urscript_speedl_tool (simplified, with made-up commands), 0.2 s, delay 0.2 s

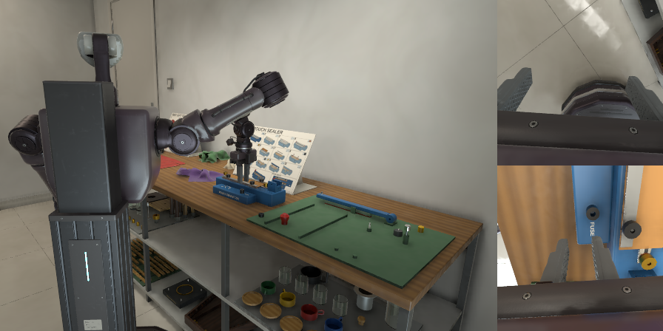R -15 372 1301, 0 100 0, 68 0 74, 26. L -639 588 1470, 0 100 0, 100 0 7, 110. Base. Camera 1237, 0 23 97, 100 -2 0

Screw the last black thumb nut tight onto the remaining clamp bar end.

right: speedl(in_tool([-0.139, -0.085, 0.018, -0.01, 0.03, -0.66]), a=5)
right: rq_move(194)
left: speedl(in_tool([0.000, 0.000, 0.000, 0.00, 0.00, 0.00]), a=5)
left: rq_move(0)
set_base([0.000, 0.000, 0.00])
